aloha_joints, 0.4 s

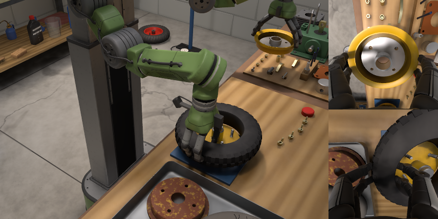R joints 10 -19 56 70 130 138 29, 457 -253 900, 0 3 -100, 1 100 3, 46, tips 19 -29 145, 18 33 146, -18 33 146, -18 -30 145. L joints 25 -19 64 73 74 -164 -131, 423 356 971, -1 0 -100, 100 -1 -1, 126, tips 18 82 141, 18 -83 141, -18 -83 141, -18 82 141. Torso joints 779. Base. Camera 770 -876 1566, -45 65 -61, 82 57 0
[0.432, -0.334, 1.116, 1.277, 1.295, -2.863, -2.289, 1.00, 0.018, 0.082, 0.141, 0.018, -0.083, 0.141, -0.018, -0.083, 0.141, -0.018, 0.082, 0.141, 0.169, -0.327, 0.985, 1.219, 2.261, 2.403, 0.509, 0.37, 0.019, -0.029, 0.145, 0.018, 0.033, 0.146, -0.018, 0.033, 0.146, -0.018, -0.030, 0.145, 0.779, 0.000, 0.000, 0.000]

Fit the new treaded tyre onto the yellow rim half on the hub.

[0.433, -0.338, 1.126, 1.274, 1.298, -2.867, -2.286, 1.00, 0.015, 0.050, 0.149, 0.020, -0.045, 0.150, -0.015, -0.028, 0.150, -0.015, 0.036, 0.150, 0.184, -0.314, 0.951, 1.223, 2.306, 2.374, 0.520, 0.25, 0.019, 0.013, 0.123, 0.018, -0.027, 0.106, -0.018, -0.027, 0.107, -0.018, 0.027, 0.109, 0.780, 0.000, 0.000, 0.000]
